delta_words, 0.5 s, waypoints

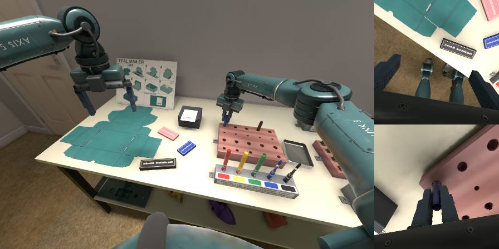R 195 425 554, 0 100 0, 80 1 -60, 13. L -226 233 357, 0 100 0, 98 0 19, 110. Base. Camera 514, 0 64 77, 100 0 0

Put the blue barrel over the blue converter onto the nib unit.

R right 19 up 49 near 51 ccw 4 close 13 L right 0 B500500500
